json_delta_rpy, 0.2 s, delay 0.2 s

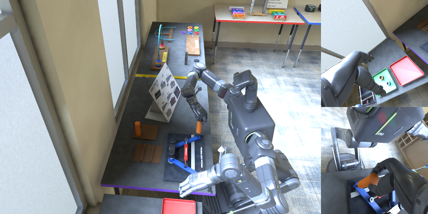R 275 -157 188, -3 -1 -100, -63 77 1, 25, tips 14 24 124, 24 65 125, 6 64 125, -10 43 56, -22 42 51. L 451 460 372, 0 0 -100, -98 21 0, 96, tips 15 12 123, 21 -106 124, 4 -106 125, -13 -107 122, -28 -104 102. Base. Camera 664 1043 1313, -8 -77 -63, -99 10 0

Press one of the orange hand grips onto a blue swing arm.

{"right": {"position": {"x": 0.5, "y": -0.5, "z": -1.1}, "grip": 0.10}}
